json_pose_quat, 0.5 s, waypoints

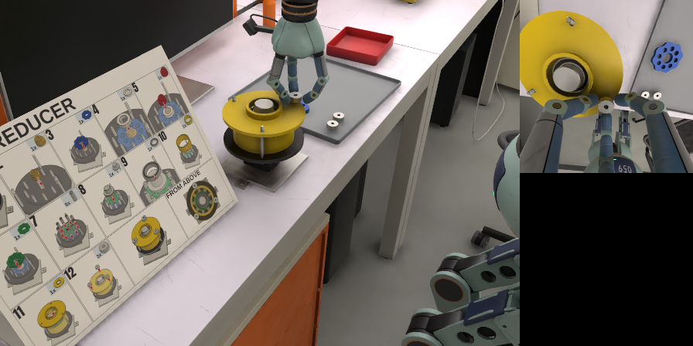R 423 120 141, 0 0 -100, -35 -94 0, 28, tips 0 -22 146, 19 12 147, -19 11 147. Base. Camera -3 918 657, 42 -67 -61, -85 -53 0
{"arm": {"position": [0.423, 0.120, 0.141], "rotation": [0.002, 0.984, -0.179, 0.001], "gripper": 0.028, "thumb": [0.000, -0.022, 0.146], "index": [0.019, 0.012, 0.147], "middle": [-0.019, 0.011, 0.147]}, "base": [0.000, 0.000, 0.000]}

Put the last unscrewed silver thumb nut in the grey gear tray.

{"arm": {"position": [0.422, 0.120, 0.141], "rotation": [0.002, 0.997, -0.078, 0.001], "gripper": 0.007, "thumb": [0.000, -0.016, 0.145], "index": [0.013, 0.008, 0.145], "middle": [-0.013, 0.007, 0.145]}}
